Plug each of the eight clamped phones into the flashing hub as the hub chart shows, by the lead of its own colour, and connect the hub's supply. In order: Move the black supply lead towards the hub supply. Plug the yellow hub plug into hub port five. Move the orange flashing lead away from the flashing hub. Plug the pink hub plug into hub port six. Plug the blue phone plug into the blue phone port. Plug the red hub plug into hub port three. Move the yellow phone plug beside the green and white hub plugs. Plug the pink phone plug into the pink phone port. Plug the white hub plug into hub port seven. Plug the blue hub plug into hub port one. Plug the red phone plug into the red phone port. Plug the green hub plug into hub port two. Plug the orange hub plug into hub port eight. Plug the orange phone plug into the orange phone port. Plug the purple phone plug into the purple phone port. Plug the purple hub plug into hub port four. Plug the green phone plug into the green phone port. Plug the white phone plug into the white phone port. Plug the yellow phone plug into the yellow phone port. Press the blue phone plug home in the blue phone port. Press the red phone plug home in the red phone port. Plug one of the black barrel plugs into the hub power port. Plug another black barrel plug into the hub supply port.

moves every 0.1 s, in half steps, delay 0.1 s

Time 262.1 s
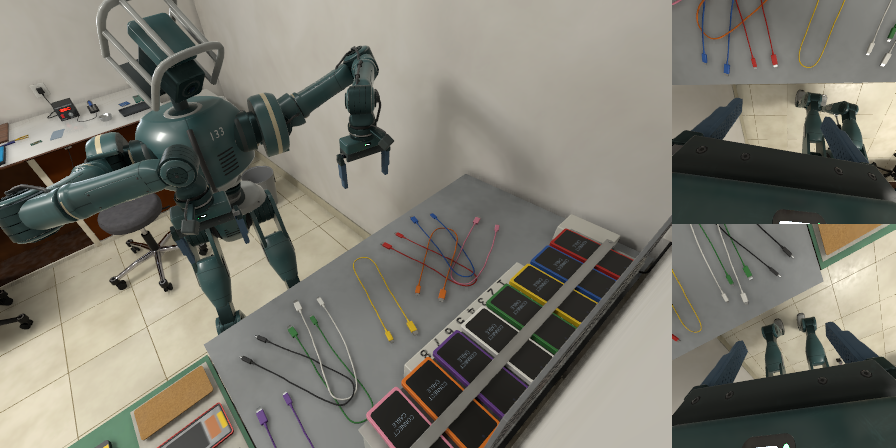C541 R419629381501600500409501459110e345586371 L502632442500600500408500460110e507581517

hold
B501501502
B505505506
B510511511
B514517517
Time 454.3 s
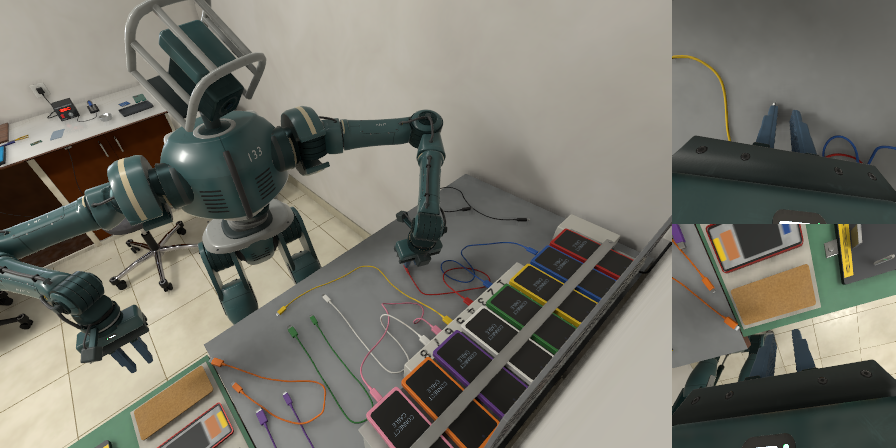C541 R375665335510598485417501444023e299610371 L530688413492594533597500523019e546612465

L492506498
L489504498
L489504498
L492504498
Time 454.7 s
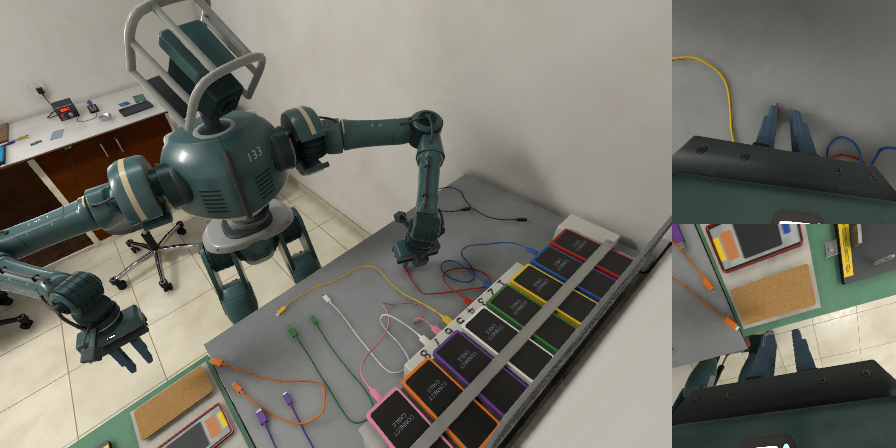C541 R375665335511598486417501444023e299610371 L528688413492594533597500523019e546612465

L492504498
L492502498
L492502498
hold
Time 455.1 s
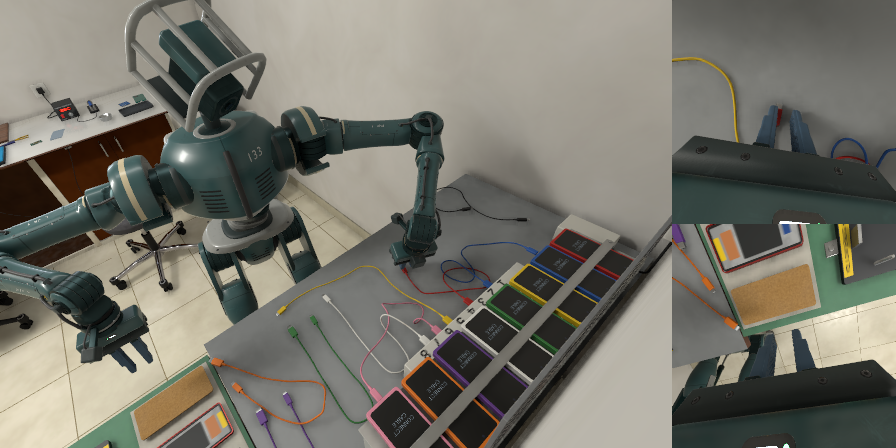C541 R375665335510598486417501444023e299610371 L527688413492594533597500523019e546612464

L500504500
L500504500
L500504500
hold
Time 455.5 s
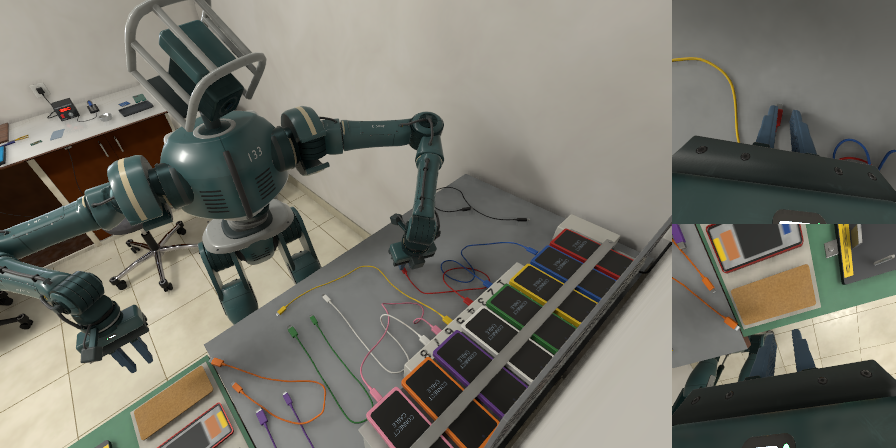C541 R375665335510598485417501444023e299610371 L526689412492594533597500523019e546612464

hold
hold
hold
L499486496500500500504
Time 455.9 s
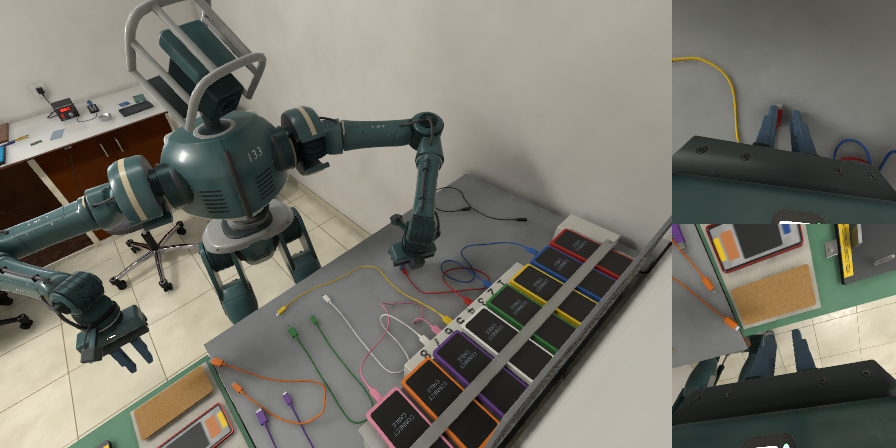C541 R375665335510598485417501444023e299610371 L526689412492594533597500523019e546612464

L499474491
L497476488
L497484488
L499492491
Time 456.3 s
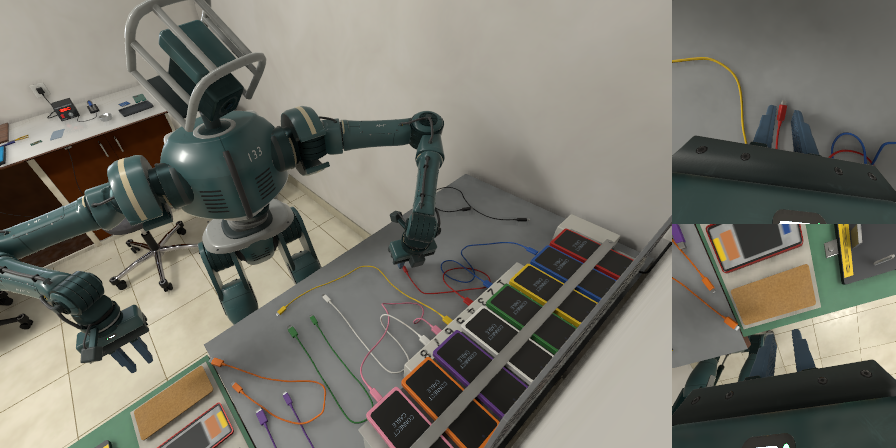C541 R375665335510598485417501444023e299610371 L526685410492594533597500523023e546611462

L499496496
L499498498
hold
hold
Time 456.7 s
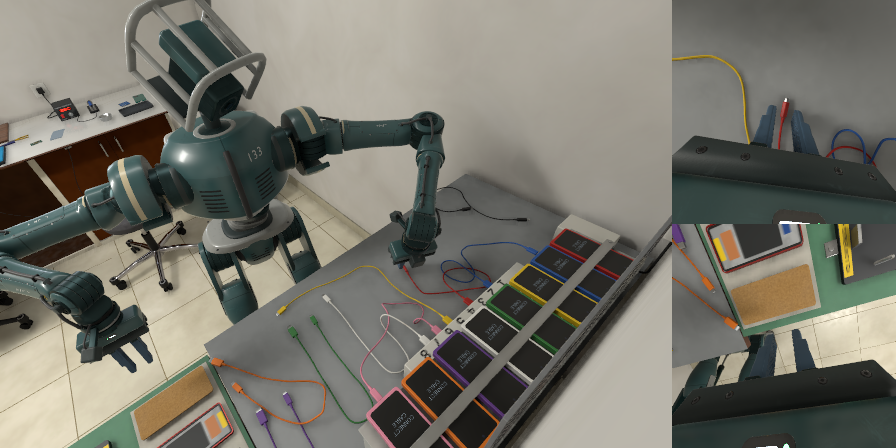C541 R375665335510598485417501444023e299610371 L526684410492594533597500523023e546611462

hold
L502500503500500500496
L512500514
L519500526
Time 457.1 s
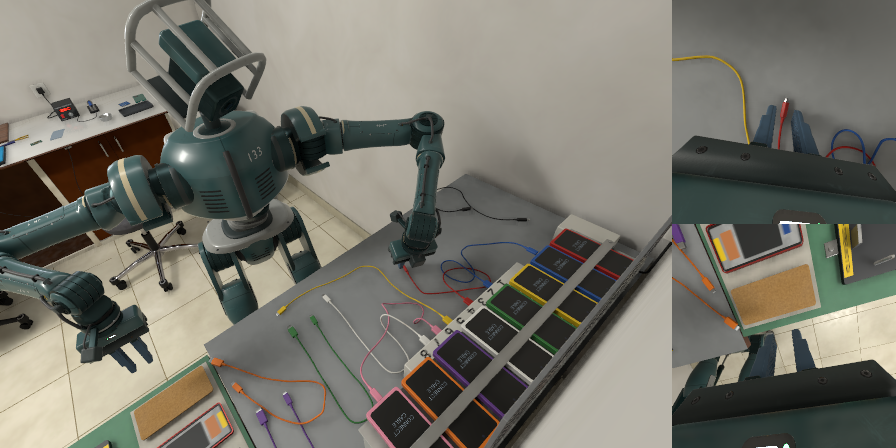C541 R375665335510598486417501444023e299610371 L526684410492594533597500523019e546611462

L517510522500498500500
L508520512
L502516503
hold
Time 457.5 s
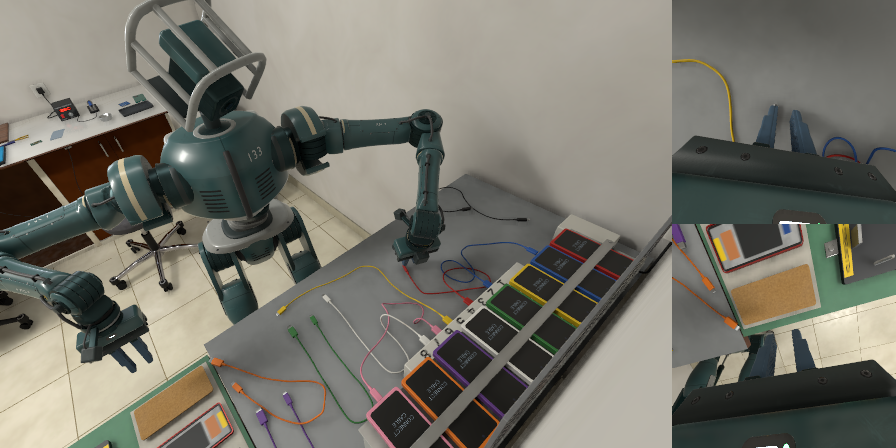C541 R375665335510598486417501444023e299610371 L529687414491594533597500524019e546612466

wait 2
L501502497
L501504497
L500504500
L500504500
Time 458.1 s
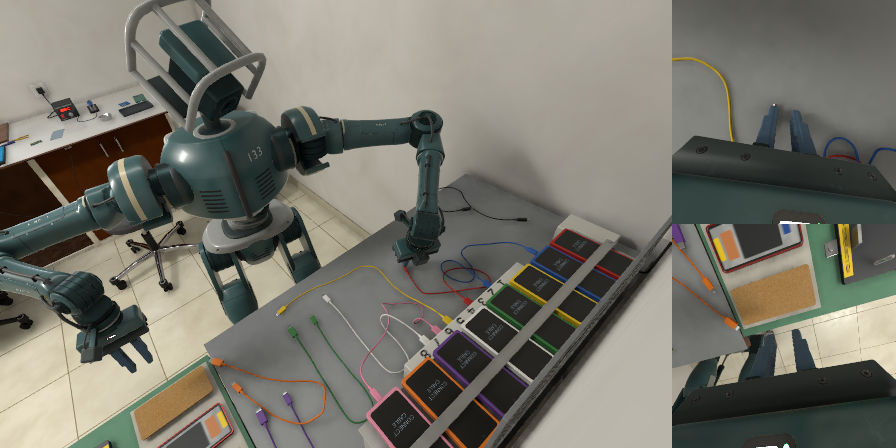C541 R375665335510598485417501444023e299610371 L529687413492594533597500524019e546612466

L500504500
L500506500
L497506499
L494504499
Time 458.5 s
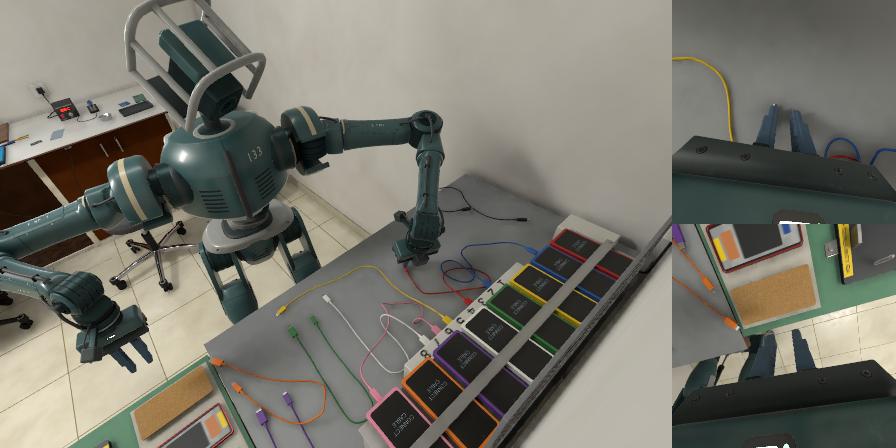C541 R375665335511598485417501444023e299610371 L529688413491594533597500524019e546612465

L494504499
L493502500
L492502498
L493502497
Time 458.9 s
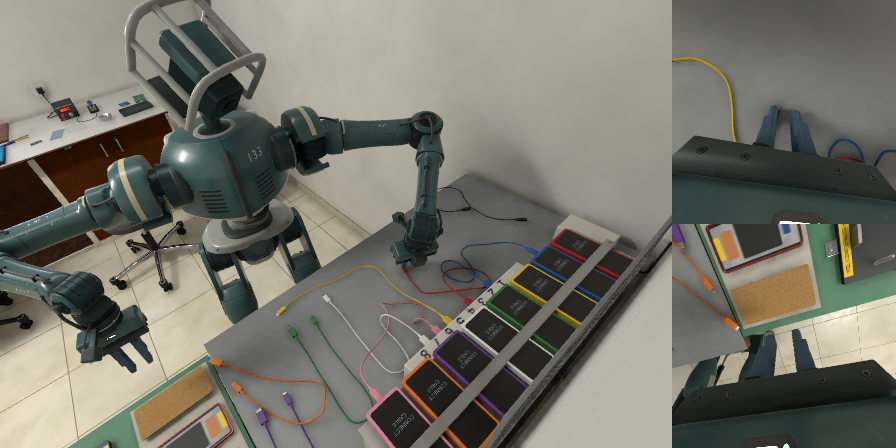C541 R375665335510598486417501444023e299610371 L527688413491594533597500524019e546612465

L494502499
L494504499
L497504499
L500504500
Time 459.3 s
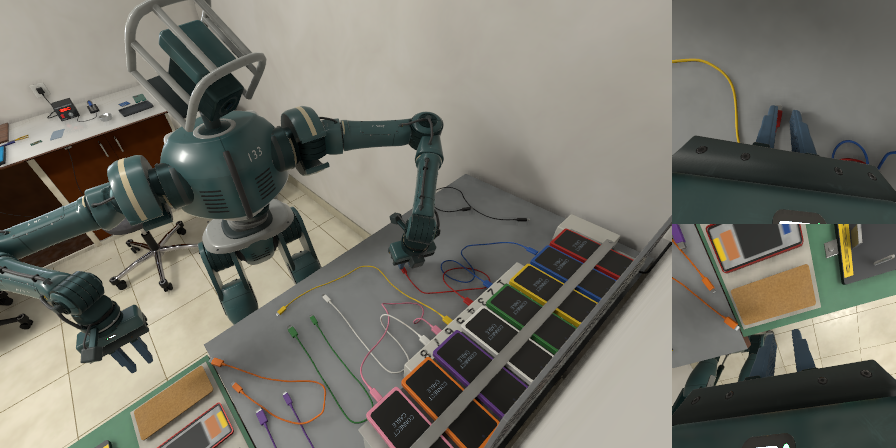C541 R375665335510598485417501444023e299610371 L526689413491594533597500524019e546613464

L500504500
L500504500
L500504500
hold
hold
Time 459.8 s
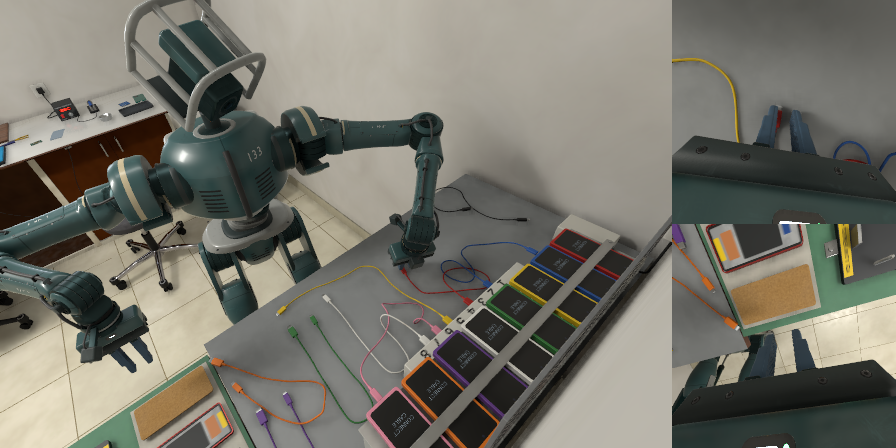C541 R375665335511598485417501444023e299610371 L526689413491594533597500524019e546613464

L499490496500500500504
L497476492
L497476488
L497484488
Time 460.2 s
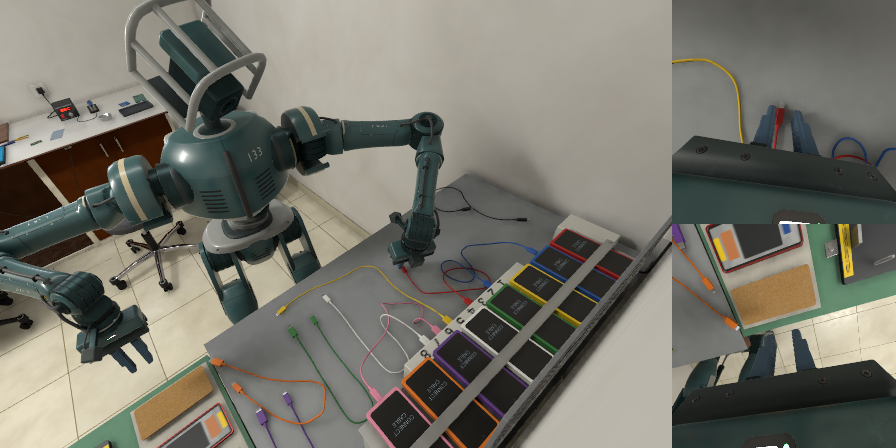C541 R375665335510598486417501444023e299610371 L526686412492594533597500524023e546612464

L496492491
L498496494
hold
hold
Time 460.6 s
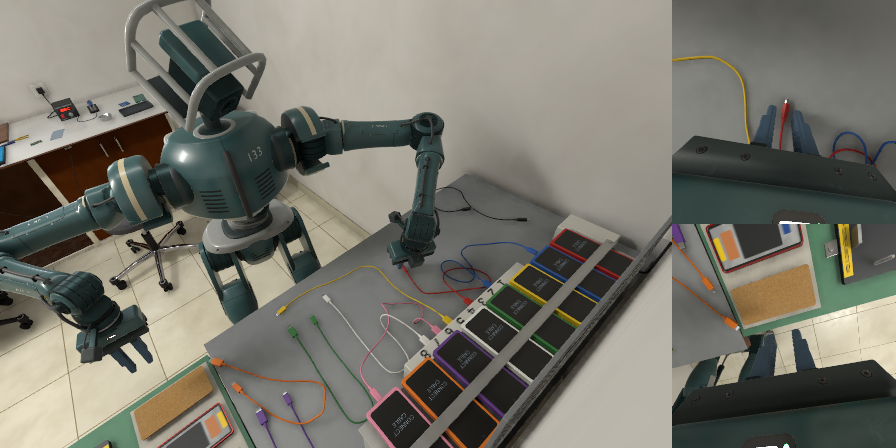C541 R375665335510598485417501444023e299610371 L525685410492594533597500524023e546612462

hold
hold
hold
L502498503514500503503
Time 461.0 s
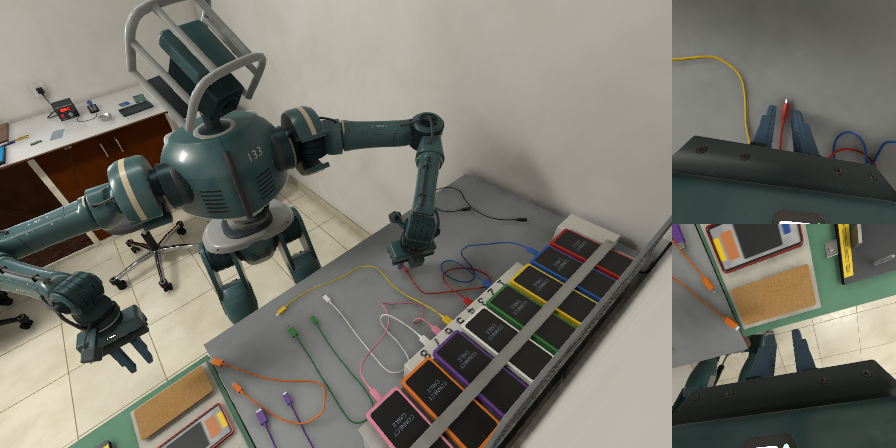C541 R375665335510598485417501444023e299610371 L525685410492594533597500524023e546612462

L503498505530498506500
L502506503548496511500
L499516503556496516500
L500522500542498513500
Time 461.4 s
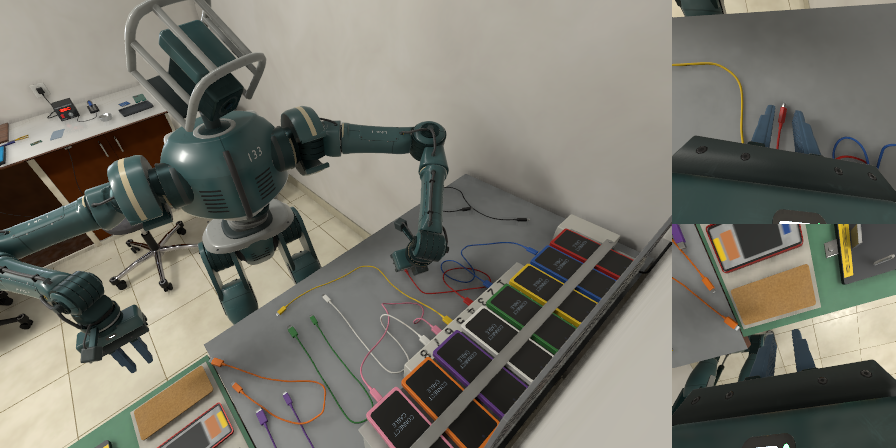C541 R375665335510598485417500444023e299610371 L526685411485581556597500526026e545614452

L500524500523500506500
L499514503508500502500
L500506500
hold
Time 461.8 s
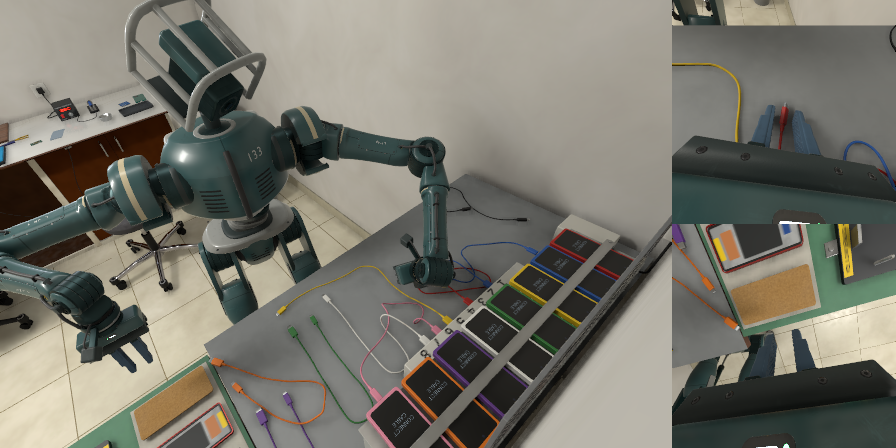C541 R375665335510598485417501444023e299610371 L526689411481571568596500526026e543619441

hold
L500506500
L500510500500498500474
hold
L502504499
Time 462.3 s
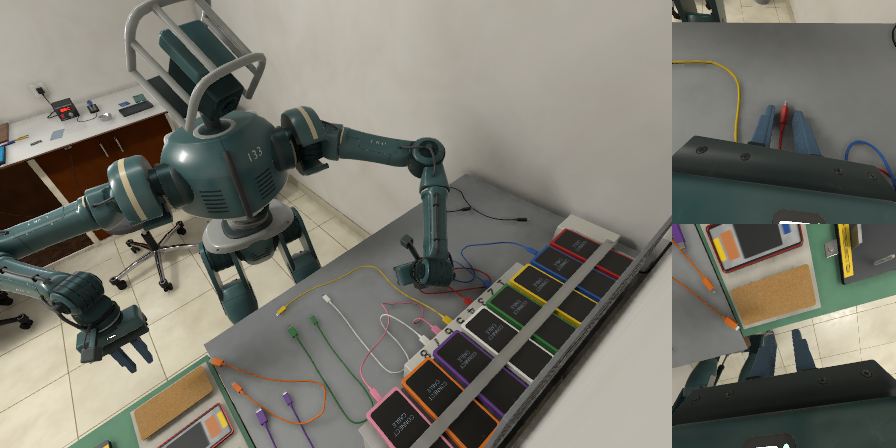C541 R375665335511598485417501444023e299610371 L525690411481571568596500527020e542619441

hold
hold
hold
hold
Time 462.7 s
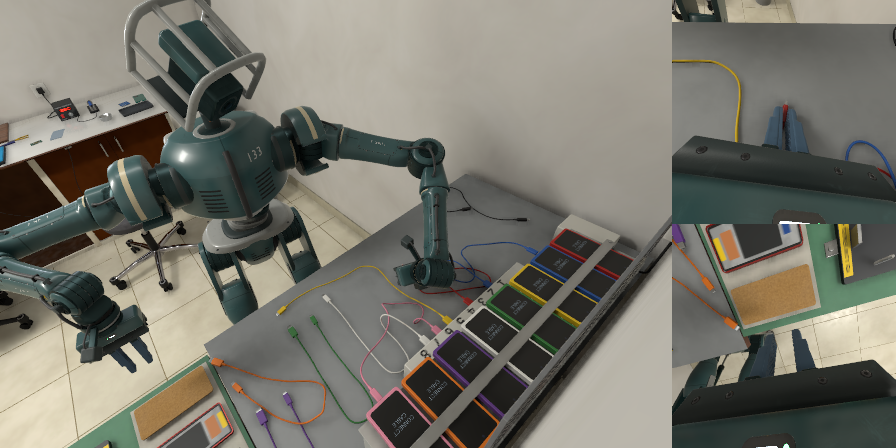C541 R375665335511598485417501444023e299610371 L526690411480571568596500527006e542619441

hold
L511492512e505486511
L520478527
L532468541500500500500
L539466551
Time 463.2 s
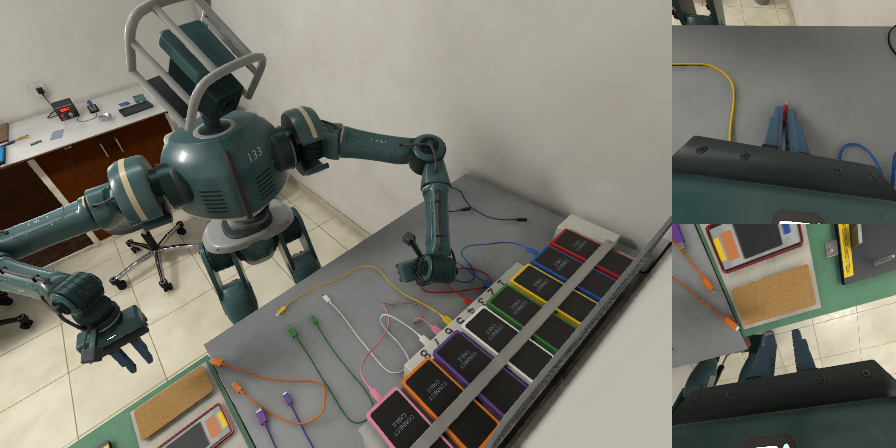C541 R375665335510598486417501444023e299610371 L528688413481571568596500527006e543617444

L543466558
L543466558
L543466558
L542468556
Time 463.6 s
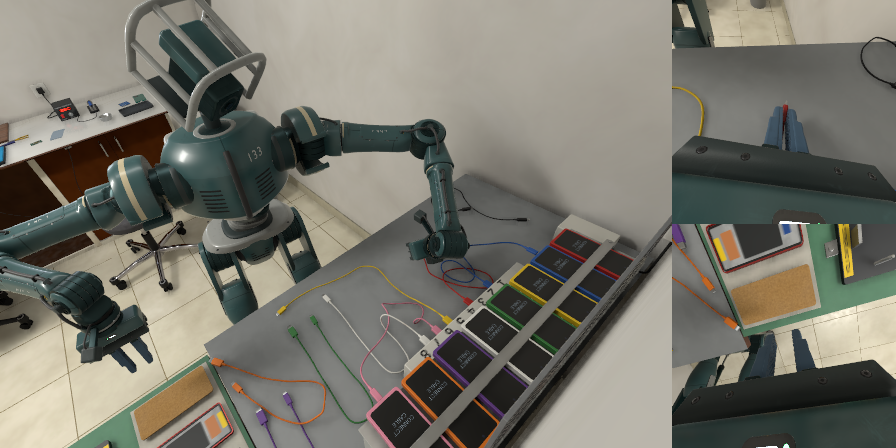C541 R375665335511598486417501444023e299610371 L537681425481571568596500527006e546613457

L537474548
L527480537
L515488519
hold
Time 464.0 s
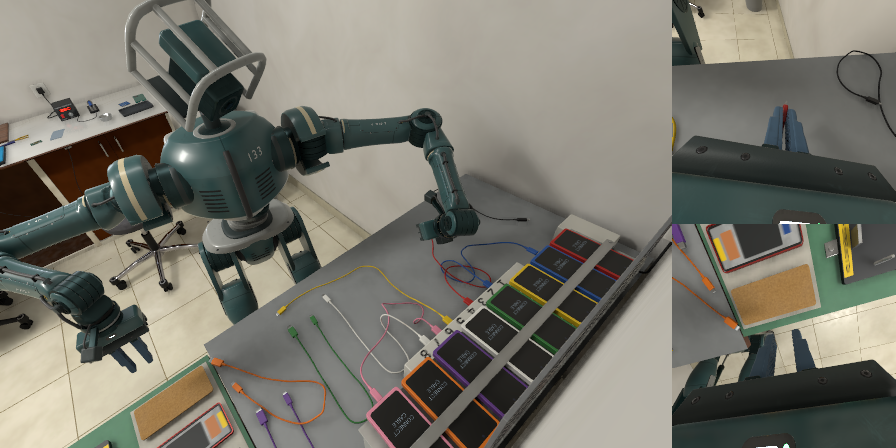C541 R375665335511598485417501444023e299610371 L544675435481571568596500527006e546611468

hold
hold
L486506497493494497500
L474510493488484493500
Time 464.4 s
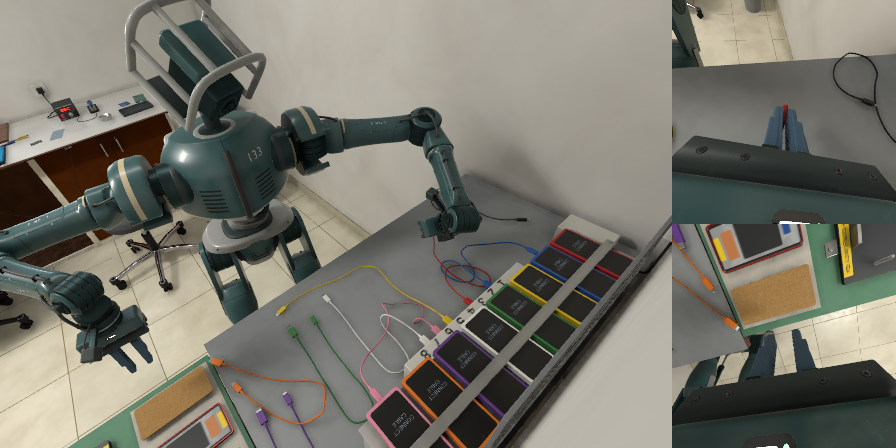C541 R375665335510598485417501444023e299610371 L545675436481571568596500527006e546611469

L478508496491458489500
L488506496498432487500
L494506499504418488500
L496506498505416489500
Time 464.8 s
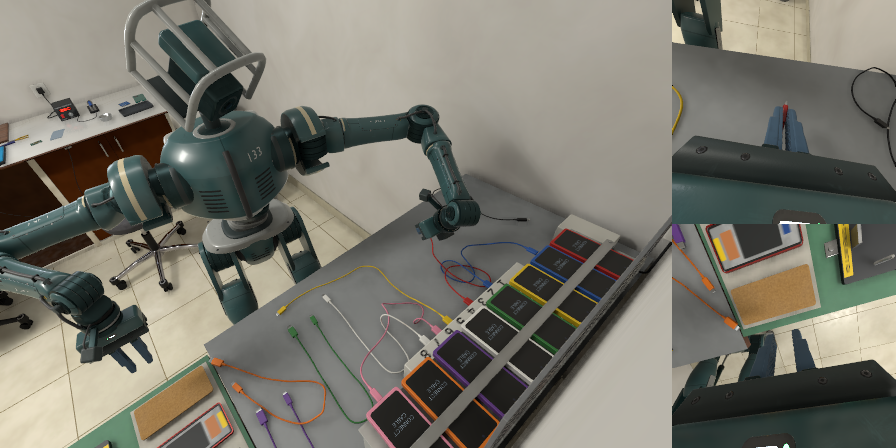C541 R375665335511598485417501444023e299610371 L541677435465576555580494560006e545611476

L496506501506416491500
L496504501507416493500
L497504499511416495500
L497506499513416498500
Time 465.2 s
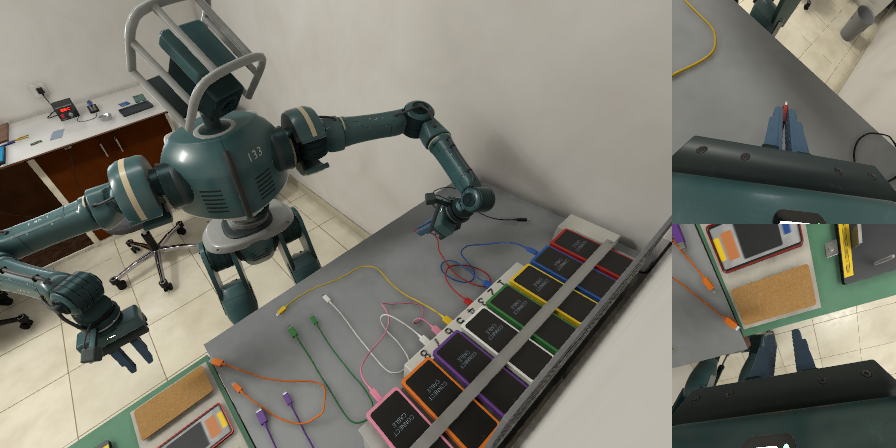C541 R375665335511598486417501444023e299610371 L540677435444577532536487592006e543611483

L497506499513416501500
L497504499512416504500
L497504499512416507500e471496560
L498506501510416508500
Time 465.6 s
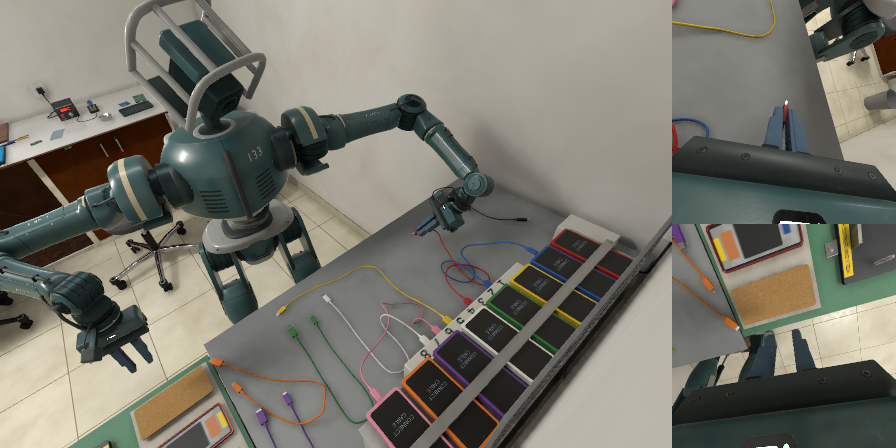C541 R375665335511598486417501444023e299610371 L539679434433574500475477594006e539610494

Re500500500 L498506501509416511500e460500570
L498504501511414512500
L499504498507416514500
L498506501504416514500
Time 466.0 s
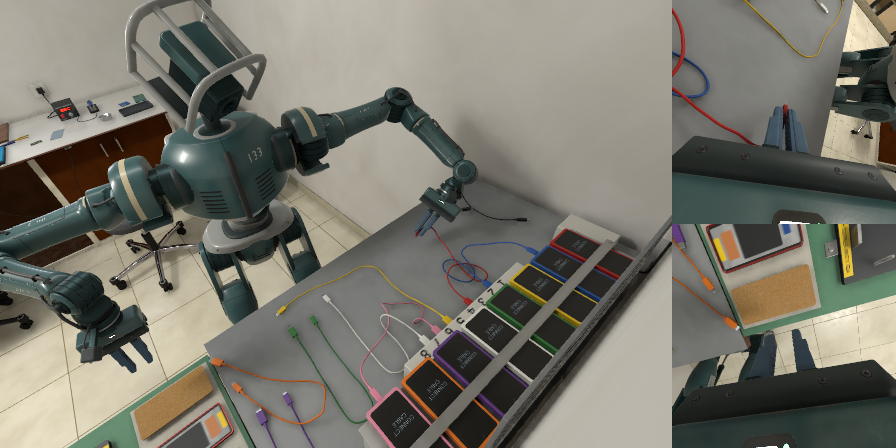C541 R375665335510598485417501444023e299610371 L539680434439571464427467559006e531610508

L498508501503416515500e437494568
L499508503499414517500
L500506500495414518500
L498510501494418516500
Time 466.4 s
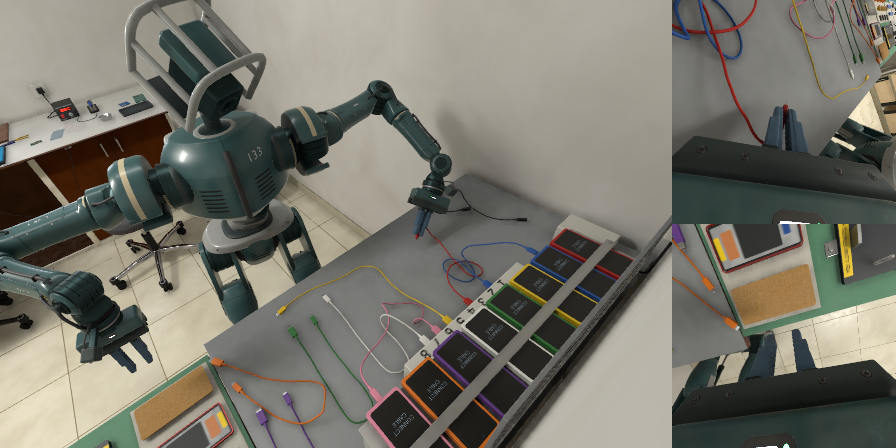C541 R375665335510598485417501444023e299610371 L538681434464566434411455505006e518608522

L498518501491434516500
L499526503490454514500
L501528502493476507500e477532513
L500522500498492501510e486530507
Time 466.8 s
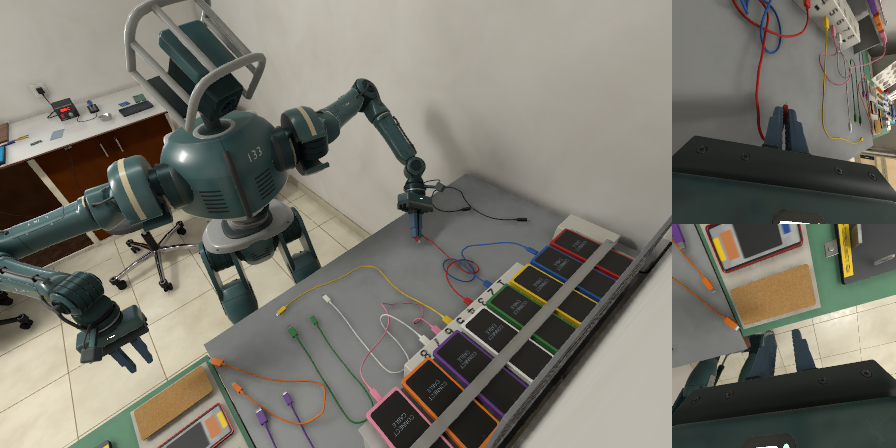C541 R375665335510598486417501444023e299610371 L538685434493559420425444466006e507610529

L500512500500498500509e496518501
hold
hold
L500498500503502498509
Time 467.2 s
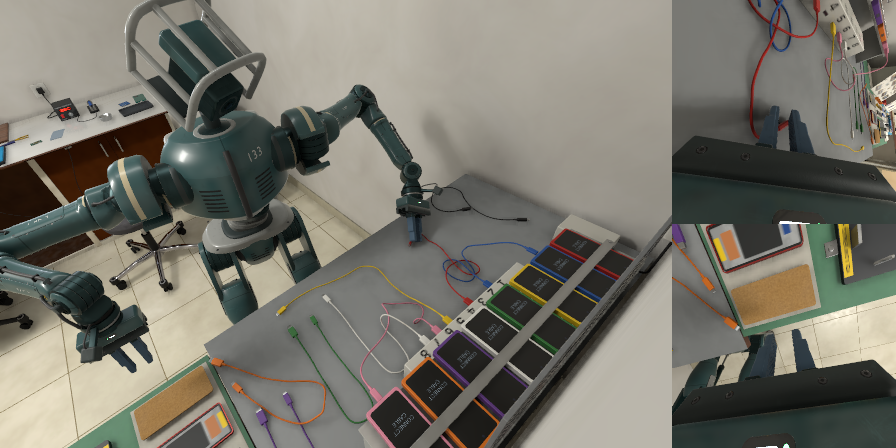C541 R375665335511598485417501444023e299610371 L538688434496558418427442463015e505614530

L500488500513506491500
L502478499526510485500
L502482499531510482500e544410466
L502492499531508482500e543418460
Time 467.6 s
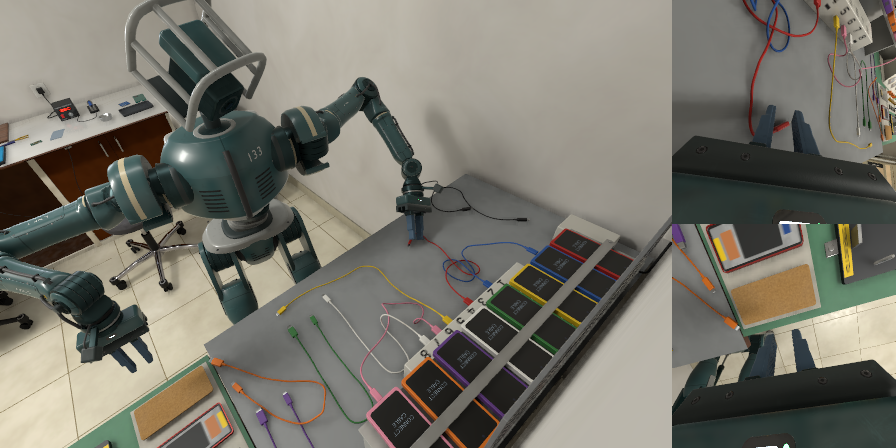C541 R375665335510598485417500444023e299610371 L538685434496566425422451461024e509605528

L502494499531508482500e542422451
L501494497531508482500e542422441
L499496498531506482500e537430440
L496496498529504486500e529452450
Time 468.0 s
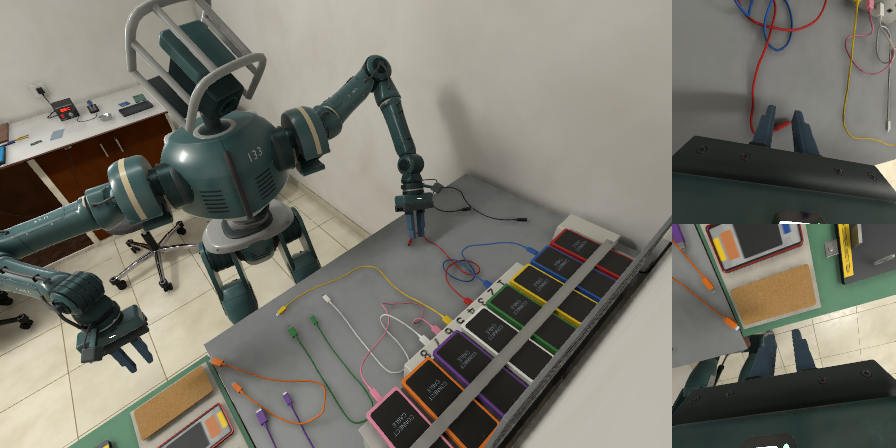C541 R375665335510598485417500444023e299610371 L538684434503583445413475457024e520584514

L499496498529502486500
L503496501528502484500
L506492501526500485500
L503488501518500491500
